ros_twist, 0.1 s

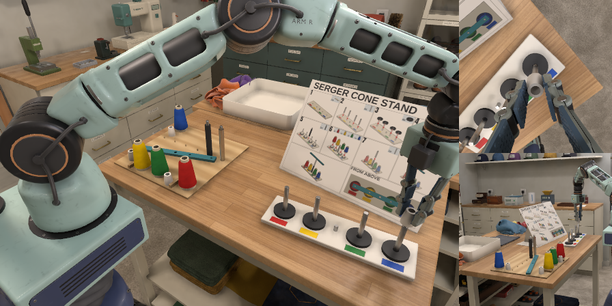R 453 -504 146, 0 0 -100, -46 -89 0, 24. Base. Camera -137 -479 597, 67 50 -54, 58 -81 -3

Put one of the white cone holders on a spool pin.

twist: {linear: {x: -0.001, y: -0.001, z: -0.011}, angular: {x: 0.00, y: 0.00, z: 0.00}}
gripper: {position: 0.013}
cmd_vel: {linear: {x: 0.000, y: 0.000}, angular: {z: 0.00}}
